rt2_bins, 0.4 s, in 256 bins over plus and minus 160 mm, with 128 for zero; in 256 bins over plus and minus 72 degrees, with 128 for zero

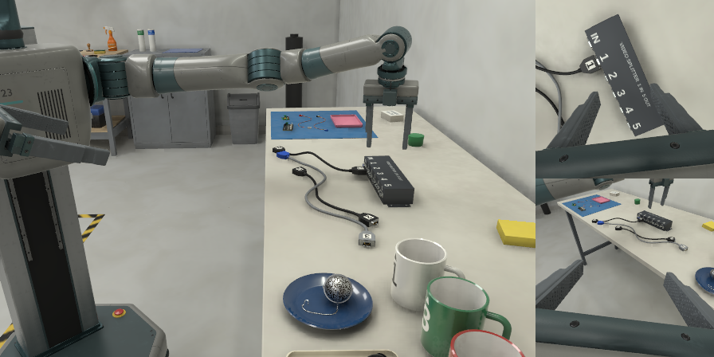R 567 -74 280, -9 90 -42, 99 2 -17, 128. L 694 672 129, -7 16 -98, 88 48 1, 80. Camera 1267 -337 484, -66 65 -37, 71 71 -2

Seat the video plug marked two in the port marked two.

0 128 128 128 128 128 128 0 147 120 137 157 136 77 96
